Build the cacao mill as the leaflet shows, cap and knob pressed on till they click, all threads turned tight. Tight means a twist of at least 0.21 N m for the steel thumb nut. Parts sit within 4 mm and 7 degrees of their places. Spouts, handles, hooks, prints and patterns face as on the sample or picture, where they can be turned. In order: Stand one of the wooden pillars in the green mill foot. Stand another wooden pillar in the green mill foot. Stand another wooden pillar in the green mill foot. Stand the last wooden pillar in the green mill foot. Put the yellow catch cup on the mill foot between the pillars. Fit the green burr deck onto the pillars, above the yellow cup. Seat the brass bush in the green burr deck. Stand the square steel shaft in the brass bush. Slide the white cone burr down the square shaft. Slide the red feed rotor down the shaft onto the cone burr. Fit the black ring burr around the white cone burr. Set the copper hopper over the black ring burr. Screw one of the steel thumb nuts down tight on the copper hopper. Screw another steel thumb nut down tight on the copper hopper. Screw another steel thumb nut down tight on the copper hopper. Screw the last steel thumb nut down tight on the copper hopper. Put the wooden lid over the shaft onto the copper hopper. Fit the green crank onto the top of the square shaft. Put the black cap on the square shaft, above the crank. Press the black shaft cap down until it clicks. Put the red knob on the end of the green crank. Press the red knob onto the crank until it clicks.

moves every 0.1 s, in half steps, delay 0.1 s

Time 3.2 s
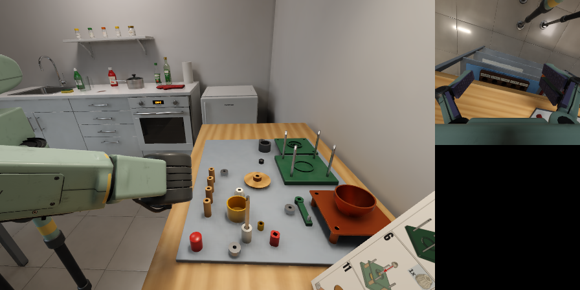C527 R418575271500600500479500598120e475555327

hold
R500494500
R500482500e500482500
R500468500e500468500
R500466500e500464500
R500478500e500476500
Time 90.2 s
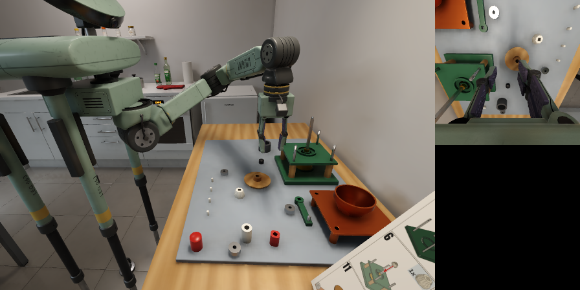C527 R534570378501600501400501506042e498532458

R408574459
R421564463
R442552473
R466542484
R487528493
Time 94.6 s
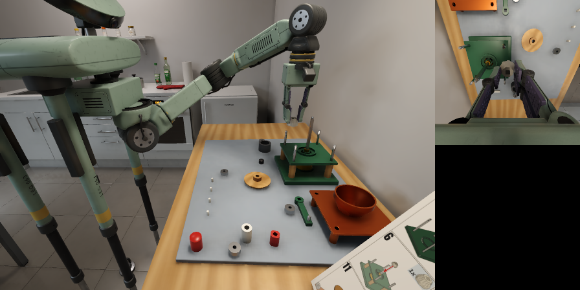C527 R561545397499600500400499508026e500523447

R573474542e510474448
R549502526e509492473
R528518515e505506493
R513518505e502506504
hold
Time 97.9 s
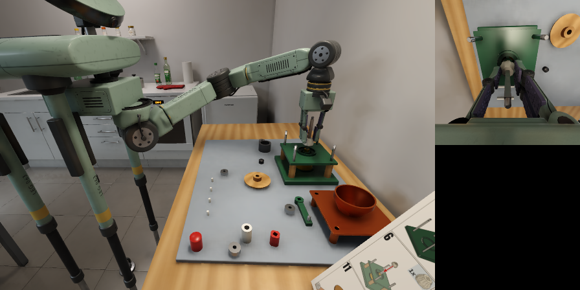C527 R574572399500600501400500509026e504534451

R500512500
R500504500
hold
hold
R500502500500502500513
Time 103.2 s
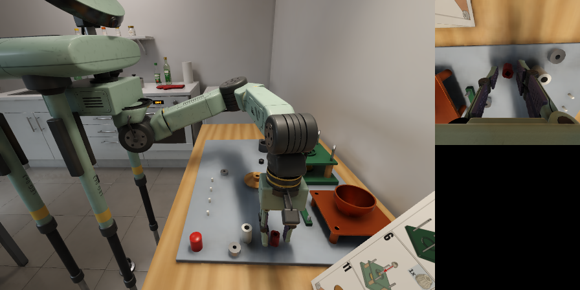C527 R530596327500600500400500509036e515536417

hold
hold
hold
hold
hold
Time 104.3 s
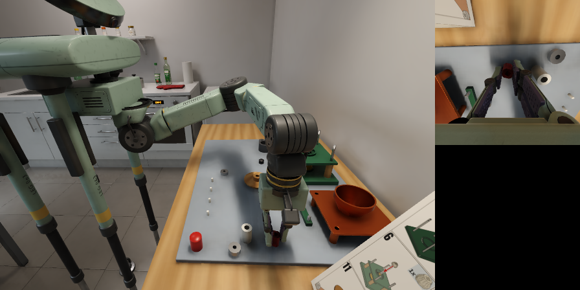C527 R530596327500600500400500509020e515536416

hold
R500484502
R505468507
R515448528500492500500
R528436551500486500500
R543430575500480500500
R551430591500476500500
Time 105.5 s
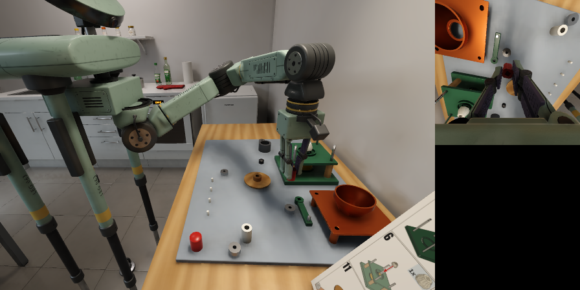C527 R548566359500600500402500480020e505524438

R556430596502476500500
R554430596500476500500
R556428598500474500500
R554432596502474498500
R553436592502476498500
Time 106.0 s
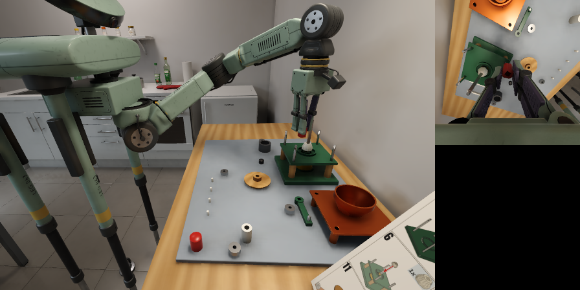C527 R562548384499600499409499459020e500518442

R548454581502478498500
R540476568502480500500
R528500545
R515514522502496500500
R505516507
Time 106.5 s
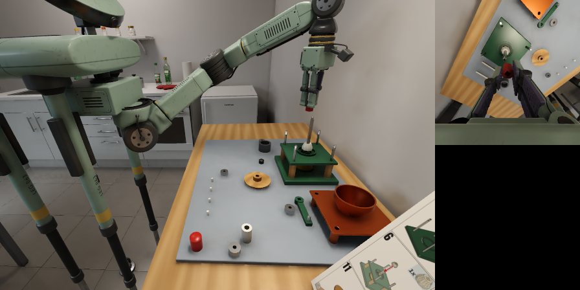C527 R572541402499600500417500445020e500517441

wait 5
R500500500
hold
hold
R503502496
R507506491
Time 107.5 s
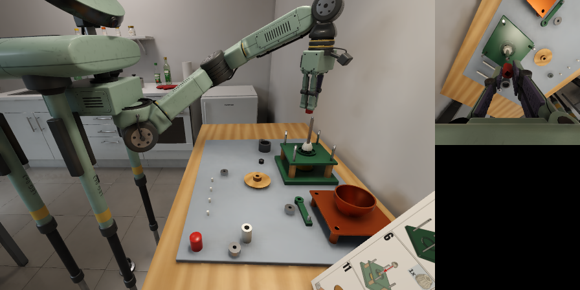C527 R572542402500600500417500445020e500518441

R510508485
R512510484500502500500
R507510491
R503512496
R500512500
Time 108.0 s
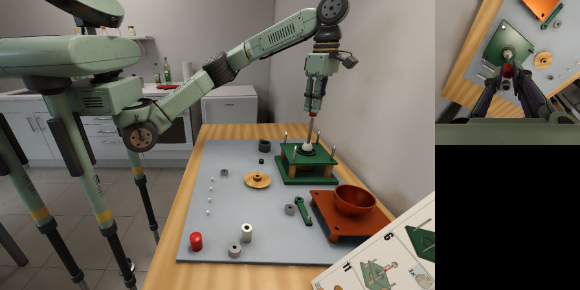C527 R574544399499600501416500446020e502519439

R500512500
R500512500
R500512500
hold
hold
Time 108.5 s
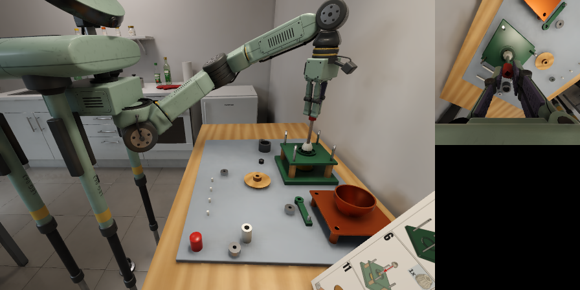C527 R575548399500600500416500446020e502520440

hold
R500516500
R500534500
R500554502
R500564502
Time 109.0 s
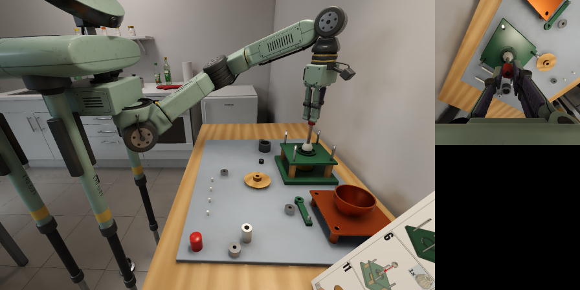C527 R575554399500600500416500446020e502523443

R500570500
R500562500
R500546500
R500528500
R500514500
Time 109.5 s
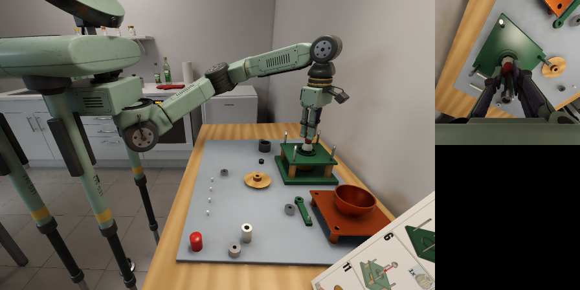C527 R575567399500600500416500446020e503528449

hold
hold
R500502500500500500512
hold
R500502500
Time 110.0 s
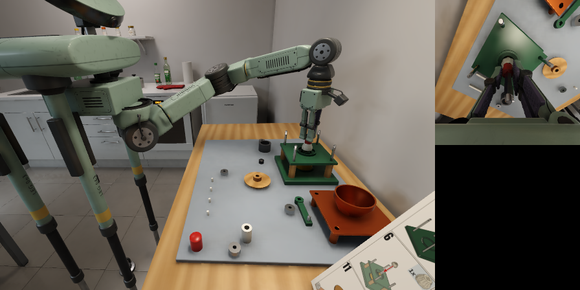C527 R575568399500600500416500446027e502529449

hold
hold
hold
R500492500
R500480500
R500458498
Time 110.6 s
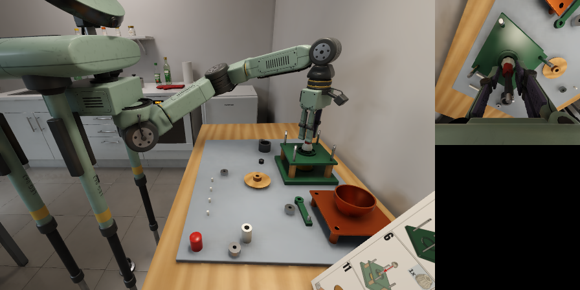C527 R575565399500600500416500446032e502528449

R500436498
R500418500
R500414502
R498424504
R493446509
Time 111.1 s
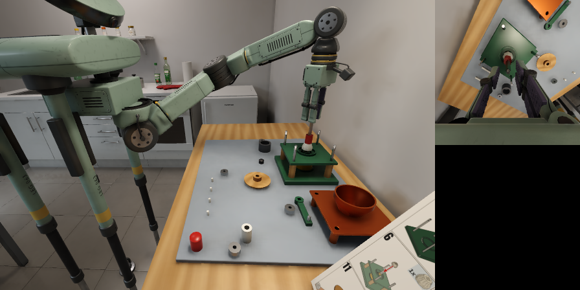C527 R574546400500600500416500446032e502520441

R485470524500500500536
R475494543
R465522559
R460548567
R456566574e448520591
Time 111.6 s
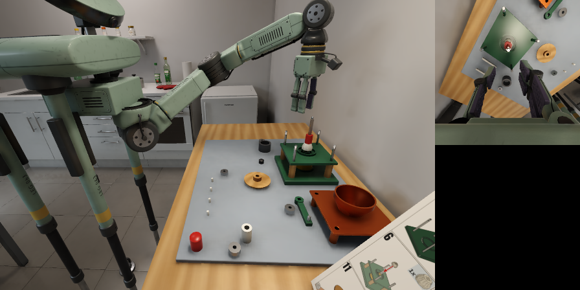C527 R568548410500600500416500446056e495520453

R453574578
R451576578
R453582576
R456588574
R458588568
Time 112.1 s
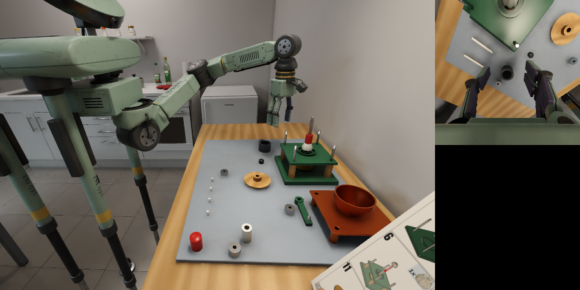C527 R556569430500600500416500446068e480528475

R463580561
R468570552
R478552535
R488538518
R495524507
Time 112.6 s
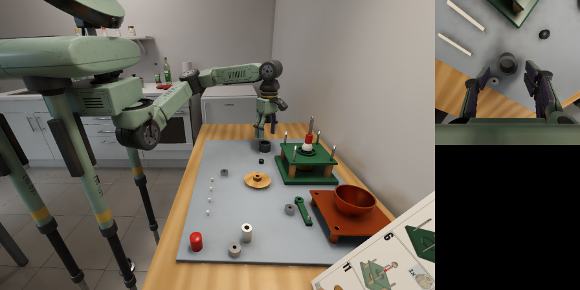C527 R549585441500600500416500446068e470536485

hold
hold
hold
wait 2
R502514502
R504530502
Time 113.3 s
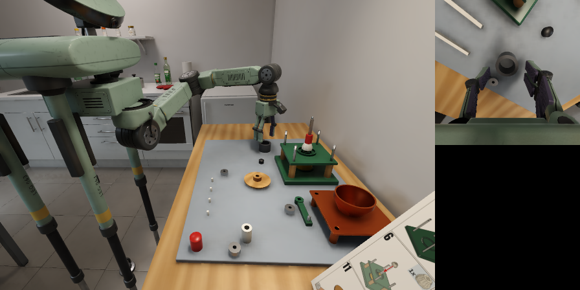C527 R548586441500600500416500446068e470537485

R502538500
R502532500
R500520500
hold
hold
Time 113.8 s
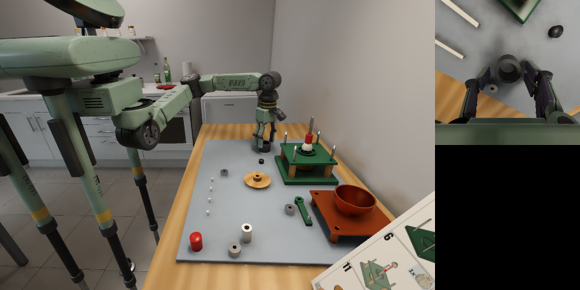C527 R549593441500600500416500446068e471540486

R500498500500500500476
hold
hold
hold
hold
